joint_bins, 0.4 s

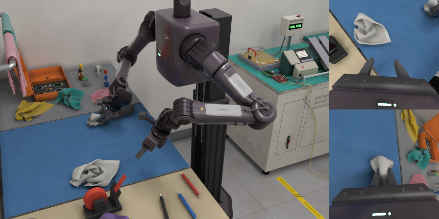R joints 22 40 -65 115 -26 -106 77, 403 -192 813, 47 -54 -70, 0 -79 61, 16. L joints -39 48 30 136 -69 -17 55, 343 250 891, 40 -40 -82, -71 -71 0, 59. Torso joints 733. Base. Camera 734 1334 1744, -36 -79 -50, -91 41 -1

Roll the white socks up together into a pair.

127 129 130 129 128 128 126 61 128 128 128 128 128 128 128 137 128 128 128 128
